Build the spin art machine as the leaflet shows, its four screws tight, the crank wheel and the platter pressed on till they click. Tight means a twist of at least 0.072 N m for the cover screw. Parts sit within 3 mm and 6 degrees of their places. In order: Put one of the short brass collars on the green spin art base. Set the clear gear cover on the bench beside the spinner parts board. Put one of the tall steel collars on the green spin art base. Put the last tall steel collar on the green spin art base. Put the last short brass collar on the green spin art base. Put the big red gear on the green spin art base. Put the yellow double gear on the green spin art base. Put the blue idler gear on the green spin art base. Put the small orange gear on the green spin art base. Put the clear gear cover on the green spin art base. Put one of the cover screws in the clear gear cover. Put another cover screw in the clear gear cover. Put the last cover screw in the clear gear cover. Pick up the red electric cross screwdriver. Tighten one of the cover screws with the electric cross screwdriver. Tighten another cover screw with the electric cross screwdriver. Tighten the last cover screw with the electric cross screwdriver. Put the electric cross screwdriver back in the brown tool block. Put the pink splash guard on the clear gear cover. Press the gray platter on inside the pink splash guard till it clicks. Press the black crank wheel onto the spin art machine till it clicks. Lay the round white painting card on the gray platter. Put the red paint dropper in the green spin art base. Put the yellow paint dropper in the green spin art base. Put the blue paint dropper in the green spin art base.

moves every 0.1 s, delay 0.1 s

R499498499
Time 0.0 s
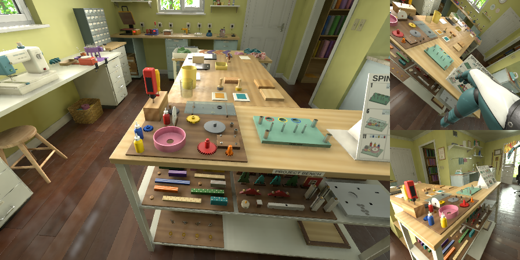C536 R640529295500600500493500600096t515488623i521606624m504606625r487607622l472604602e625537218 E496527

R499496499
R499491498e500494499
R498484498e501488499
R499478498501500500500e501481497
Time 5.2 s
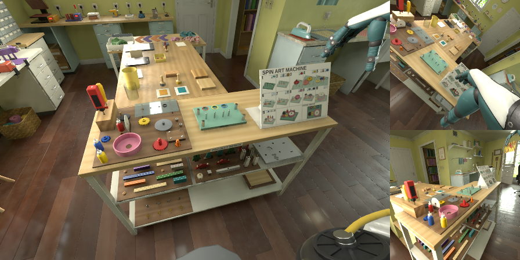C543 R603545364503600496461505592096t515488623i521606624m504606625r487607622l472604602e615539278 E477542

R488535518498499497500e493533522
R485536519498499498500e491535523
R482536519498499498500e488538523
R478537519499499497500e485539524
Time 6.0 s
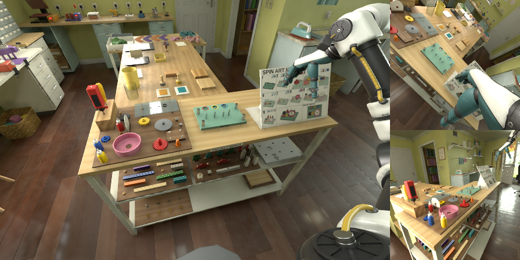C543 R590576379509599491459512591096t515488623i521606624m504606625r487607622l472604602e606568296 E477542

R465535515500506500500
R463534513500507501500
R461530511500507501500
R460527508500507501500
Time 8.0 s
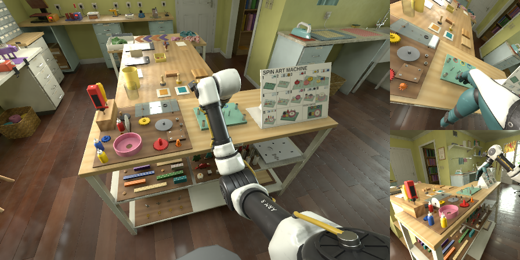C543 R519612386493599491505509599096t515488623i521606624m504606625r487607622l472604602e532613306 E477542

R490496496500503501500
R493497497
hold
hold
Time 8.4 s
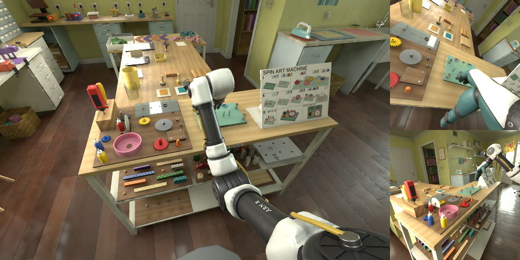C543 R515611385491599492509509599096t515488623i521606624m504606625r487607622l472604602e527613306 E477542

hold
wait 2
R499496498
R499496497
hold
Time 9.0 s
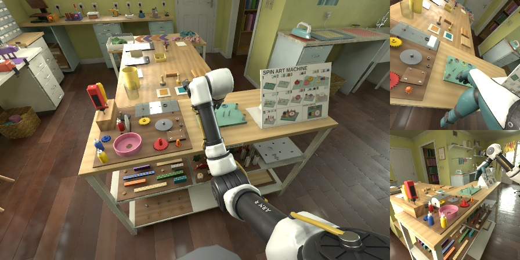C543 R515611385491599491509509599096t515488623i521606624m504606625r487607622l472604602e527613306 E477542

hold
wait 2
Ri499500500m500490500r500497501
Ri497500500m500466493r500476499l501488505
Ri495500500m501446471r501442481l504457504
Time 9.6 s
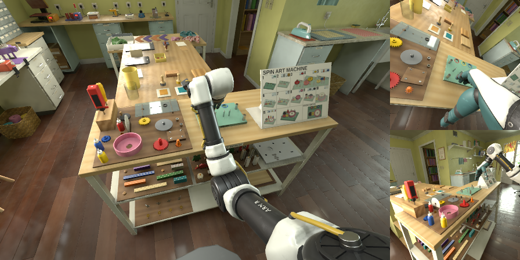C543 R514611385491599491509509599096t515488623i520606624m504599625r488604622l472604603e527613306 E477542

Ri495500500m502452457r502441455l507438480
Rm502475463r502464451l505452456
Rm501493481r501490469l502480458
Rm500498493l501498479
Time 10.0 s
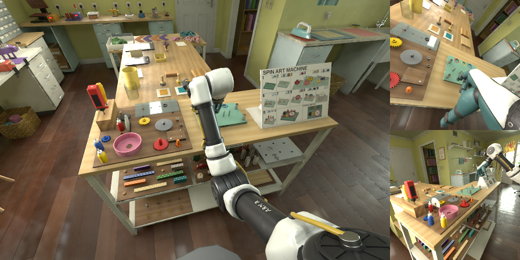C543 R515611385491599491509509599072t515488623i515605624m506544581r489540575l478538574e527613306 E477542

Rm500500495l500501493
Rm500500496r501500498l500501497
Rr501500498l500501497 B500501501
Rr500501496 B503507509
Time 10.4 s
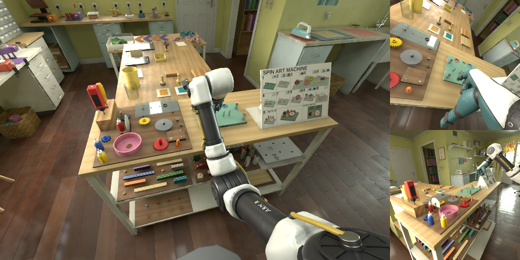C543 R514611385491599491509509599072t515488623i515605624m506544575r490539569l478539561e527613306 E477542

B508518525
B514531542
B518542555
B520549563
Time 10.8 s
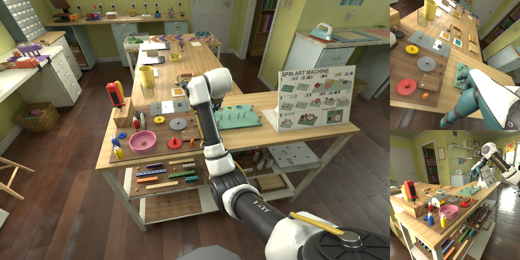C543 R513610385491599492509509599072t515488623i515605624m506544574r490540566l478539559e527613305 E477542

B520550566
B519547563
B517541554
B513531542
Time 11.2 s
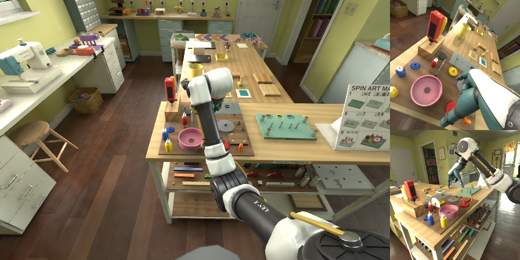C543 R515611384492599491509509599072t515488623i515605624m506544574r490540566l478539559e532612304 E477542

B508518525
hold
hold
hold
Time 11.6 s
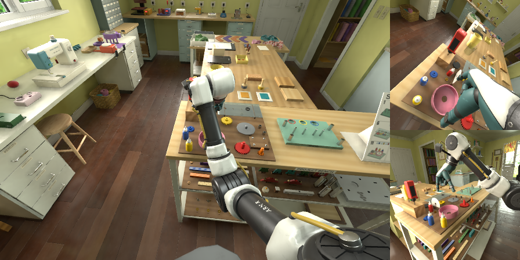C543 R516610384492599492509509599072t515488623i515605624m506544574r490540566l478539559e529613306 E477542

hold
hold
hold
hold
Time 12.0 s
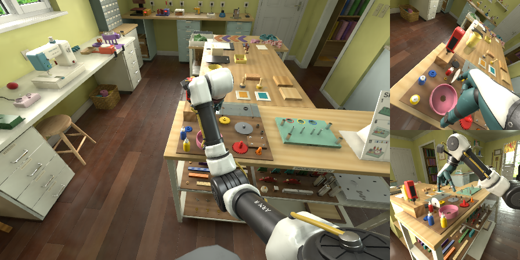C543 R514611385491599491509509599072t515488623i515605624m506544574r490540566l478539559e526613306 E477542

hold
hold
hold
hold
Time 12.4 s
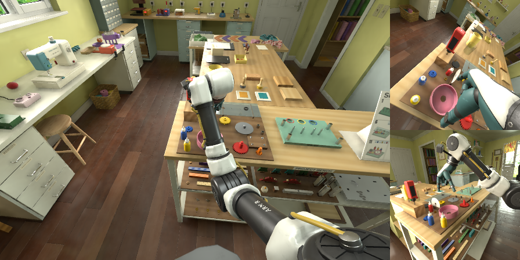C543 R515611385491599491509509599072t515488623i515605624m506544574r490540566l478539559e527613306 E477542

hold
hold
hold
hold
R497498507499507501500
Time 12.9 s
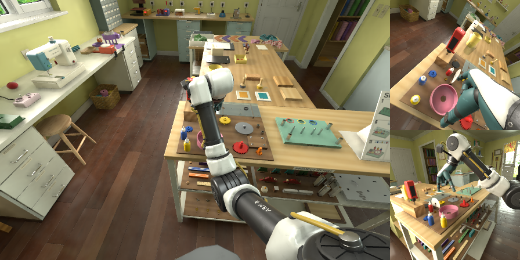C543 R514611385491599491509509599072t515488623i515605624m506544574r490540566l478539559e527613306 E477542

R494498515497515502500
R491498519497519502500
R491498519497519502500
R492498519497518502500
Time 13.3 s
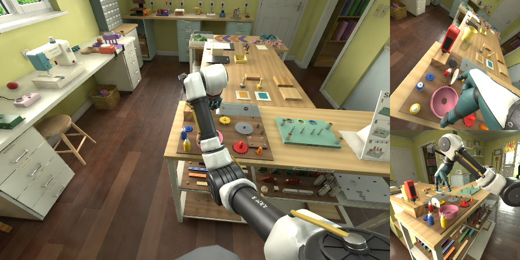C543 R512610390487599490526513596072t515488623i515605624m506544574r490540566l478539559e522608309 E477542

R493498518497518502500
R493498516497516501500
R494498512498513501500
R497498506499508501500
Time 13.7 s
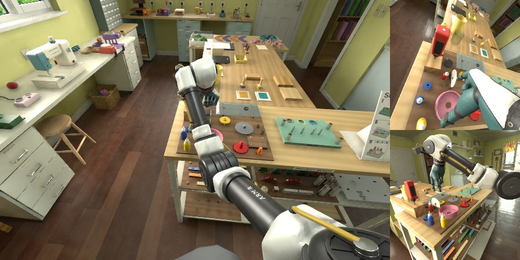C543 R510611398482598489548519586072t515488623i515605624m506544574r490540566l478539559e518599314 E477542

hold
R500498499
hold
hold
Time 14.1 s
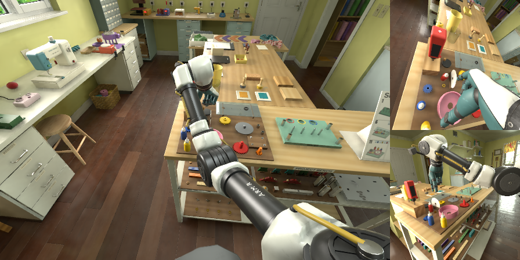C543 R509611400480597489554520582072t515488623i515605624m506544574r490540566l478539559e517597315 E477542

hold
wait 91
R497518499
R496538500
R495549499500499499500
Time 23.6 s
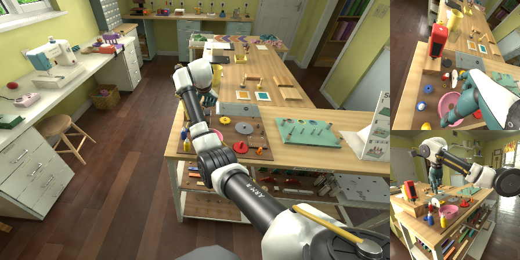C543 R508616400480597489554520582072t515488623i515605624m506544574r490540566l478539559e517598315 E477542

R495547500
R495540499
R496532499
R497522499
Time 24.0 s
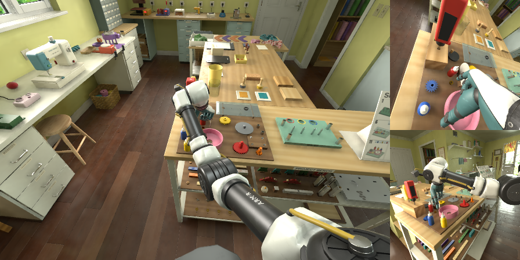C543 R507635401481598489553520582072t515488623i515605624m506544574r490540566l478539559e517605310 E477542

R498511499
hold
R500500499500499500500
R500498499
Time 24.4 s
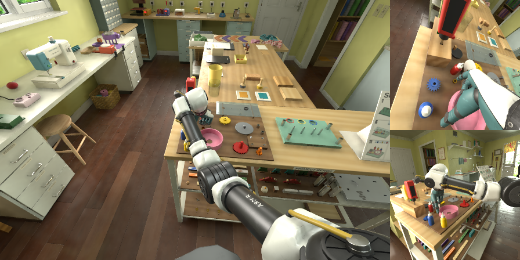C543 R506640401481598489553520582072t515488623i515605624m506544574r490540566l478539559e517606309 E477542

hold
hold
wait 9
R500504498
R499510497
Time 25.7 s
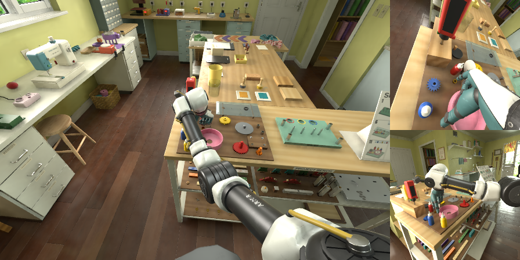C543 R506640401481598489553520583072t515488623i515605624m506544574r490540566l478539559e518606309 E477542

R499512497
R499509498
R500506498
R500504499
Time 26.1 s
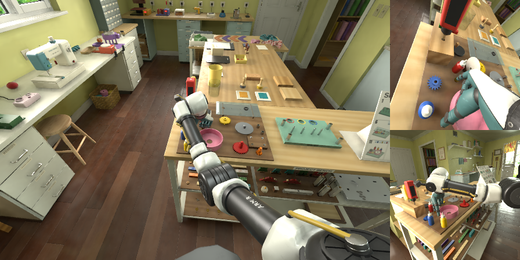C543 R506644401481598489553520583072t515488623i515605624m506544574r490540566l478539559e518608308 E477542

hold
hold
hold
Ri501500500
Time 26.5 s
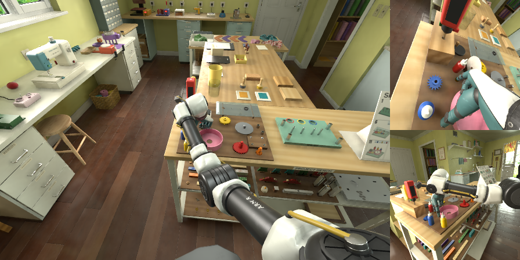C543 R506645401481598489553519583072t515488623i515605624m506544574r490540566l478539559e518608308 E477542

hold
hold
hold
R499500498
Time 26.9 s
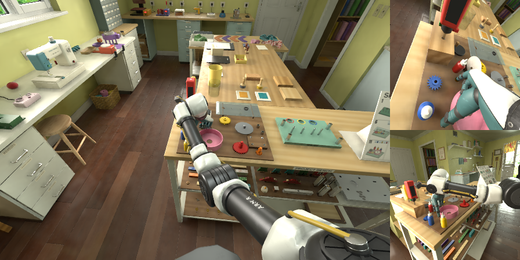C543 R506645401481598489553519583072t515488623i515605624m506544574r490540566l478539559e518608308 E477542

hold
hold
hold
hold
Ri501499500
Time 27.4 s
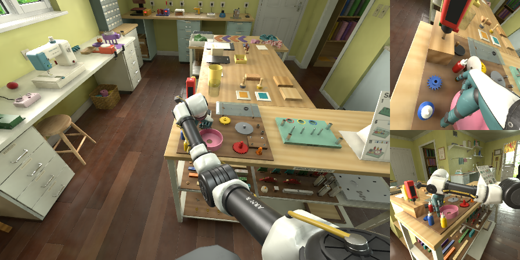C543 R506645401481598489553519583072t515488623i515606624m506544574r490540566l478539559e518608307 E477542

R499500498i501498500
R497500497i501497501
R494500496i501495502
R490500494i500493502
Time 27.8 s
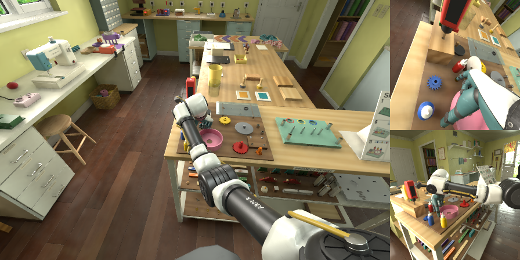C543 R506645401481598489553519583072t515488623i516605623m506544574r490540566l478539559e518608307 E477542

R488500493i500492502
R487500493i500492502
R487500493i500493502
R487500493499500501500i500494502
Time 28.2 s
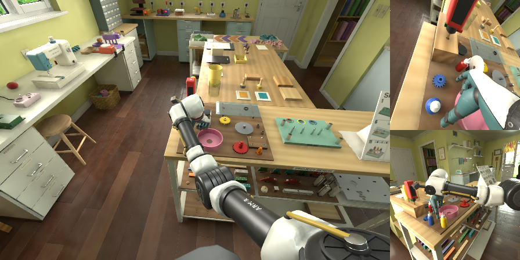C543 R502645399482598490553519583069t515488623i515600625m506544574r490540566l478539559e515608306 E477542

R486501493i501494501
R487500494i500501500
R490497495i500509498
R494496496i499511497
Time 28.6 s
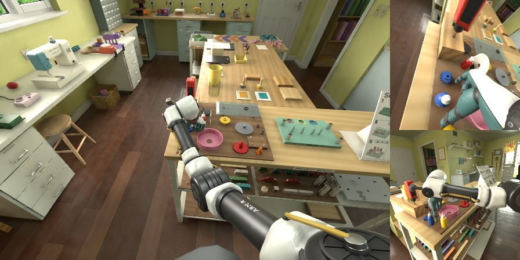C543 R497646397481597489553520583066t515488623i516594626m506544574r490540566l478539559e512608304 E477542

R497496497
R499493499
R500488499
R500483499i500501500
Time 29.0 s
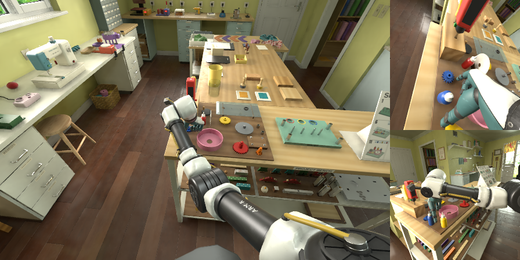C543 R495645396481597489553520583071t515488623i515605624m506544574r490540566l478539559e511608304 E477542

R500482499
R499488499
hold
hold
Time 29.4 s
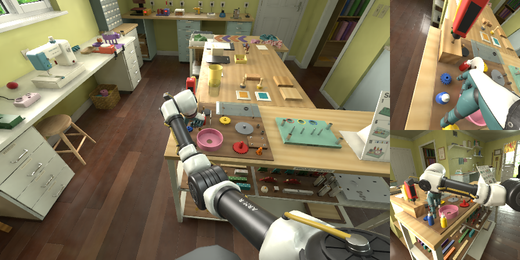C543 R495639397481597489553520583072t515488623i515606624m506544574r490540566l478539559e511607305 E477542

hold
R510497502499500500500
R520497506498500500500
R526497509497500501500
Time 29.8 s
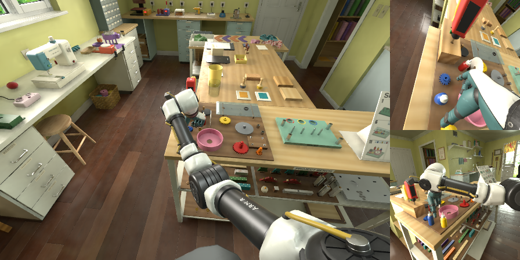C543 R498639397481597488553521582072t515488623i515606624m506544574r490540566l478539559e512607306 E477542

R523499508496500501500
R516504505
R506509501
R500507498
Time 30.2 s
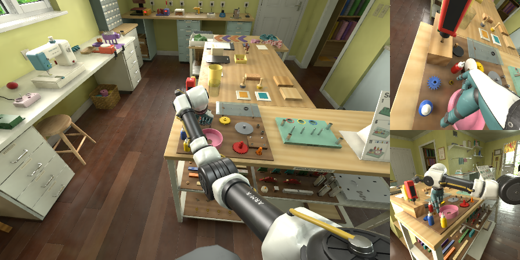C543 R506641400480597484552525581072t515488623i515606624m506544574r490540566l478539559e517605310 E477542

R499501498
hold
hold
hold
R500504498
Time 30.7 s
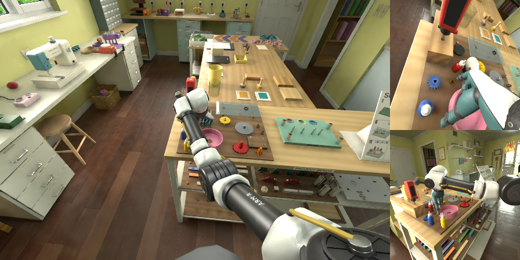C543 R506642400480597484552525581072t515488623i515606624m506544574r490540566l478539559e518605310 E477542

R500508497
R498508497
R496504497
R494501496
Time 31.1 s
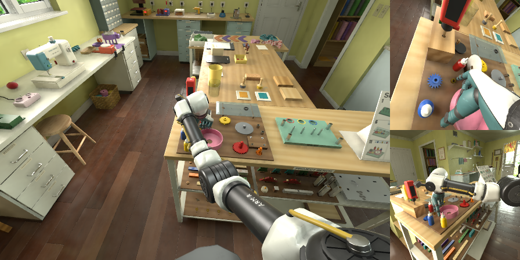C543 R506645400480597484552525581072t515488623i515606624m506544574r490540566l478539559e518606309 E477542

R493500496
R492498496
R492498497
R492498497
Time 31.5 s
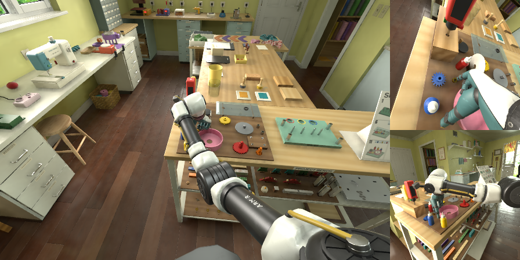C543 R503646399480597484553525581072t515488623i515606624m506544574r490540566l478539559e517607308 E477542

R492498496
R492498496
R493498496
hold
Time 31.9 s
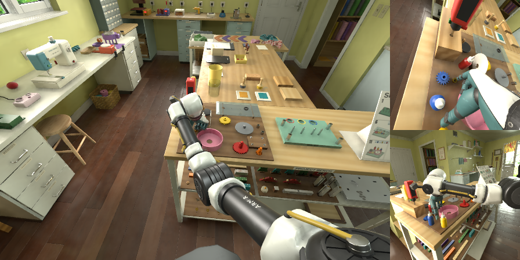C543 R500646398480597484552525581072t515488623i515606624m506544574r490540566l478539559e515606307 E477542

R498498498
R500497499
R501493499
R502486499
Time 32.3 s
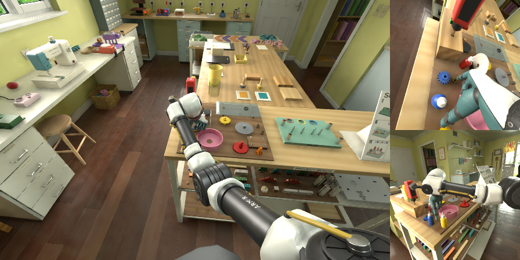C543 R499645398480597484553525581072t515488623i515606624m506544574r490540566l478539559e514606307 E477542

R501481499
R500485499
hold
R499497499
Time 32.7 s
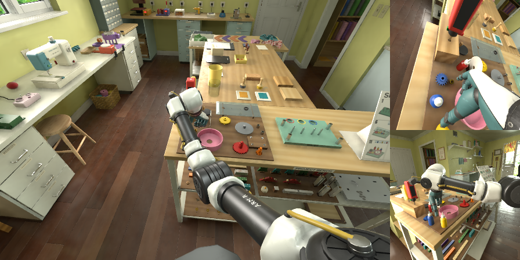C543 R500640398480597484552525581072t515488623i515606624m506544574r490540566l478539559e514605308 E477542

hold
hold
hold
R501501504504495497500t500505502i500494502
R503505509508490494500t500512502i500488502
